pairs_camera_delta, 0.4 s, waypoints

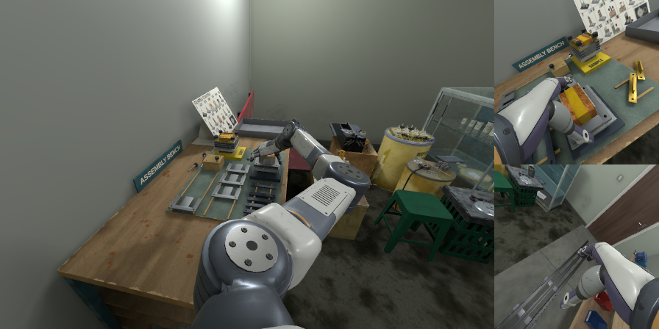R 570 250 130, 0 85 52, 99 -6 10, 96, tips 15 -12 123, 21 106 124, 4 106 125, -13 107 122, -28 104 102. L 97 -22 936, 6 65 76, 93 23 -28, 96, tips 16 10 123, 23 -127 113, 3 -118 125, -14 -118 118, -39 -123 85. Base. Head 83 31. Camera 556, 0 -85 -52

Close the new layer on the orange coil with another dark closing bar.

R: position x=+0 y=+0 z=+0 | L: position x=+0 y=-6 z=-22 rotation rx=+0.0 ry=-0.5 rz=-0.2 thumb thumb_x=+0 thumb_y=-1 thumb_z=+0 index index_x=+0 index_y=+0 index_z=+0 middle middle_x=+1 middle_y=-1 middle_z=-1 ring ring_x=+0 ring_y=+0 ring_z=+0 | base forward=+0 left=+0 turn_left=+0.0
